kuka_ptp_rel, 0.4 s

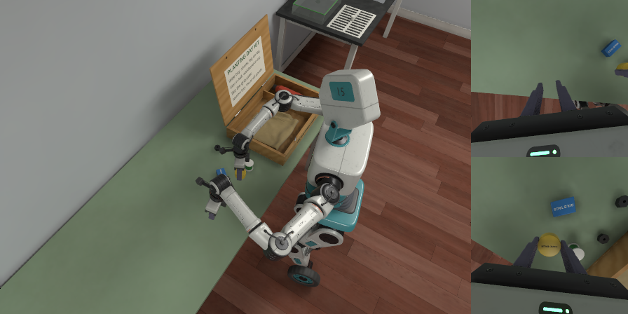R joints 93 -6 -98 67 -84 83 56, 466 89 97, 0 0 -100, 28 -96 0, 56. L joints 113 70 -97 98 -84 97 28, 466 406 241, 15 1 -99, 1 -100 -1, 34. Torso joints 349. Base. Camera 132 1017 1621, 21 -54 -81, -93 -36 0

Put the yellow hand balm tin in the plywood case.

R: PTP_REL {A1 3.67, A2 11.05, A3 1.75, A4 12.39, A5 1.57, A6 2.11, A7 1.95}
R: GRIP(50.1)
